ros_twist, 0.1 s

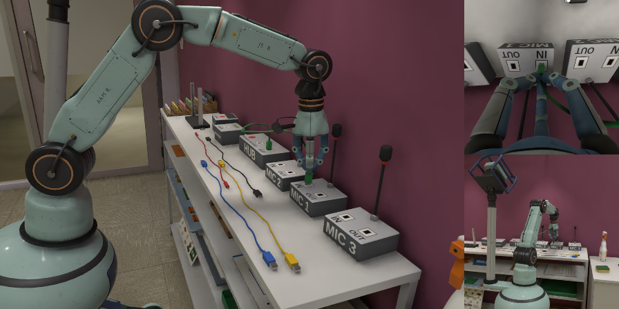R 545 -97 101, 7 0 -100, 51 86 4, 3, tips 0 -10 147, 7 4 147, -9 5 147. Base. Camera 113 -781 424, 29 89 -35, 95 -31 0

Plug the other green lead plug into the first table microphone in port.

twist: {linear: {x: 0.000, y: 0.000, z: -0.050}, angular: {x: 0.00, y: 0.00, z: 0.00}}
gripper: {position: 0.000}
thumb: {thumb_x: 0.000, thumb_y: 0.064, thumb_z: -0.035}
index: {index_x: -0.052, index_y: -0.032, index_z: -0.046}
middle: {middle_x: 0.053, middle_y: -0.032, middle_z: -0.041}
cmd_vel: {linear: {x: 0.000, y: 0.000}, angular: {z: 0.00}}
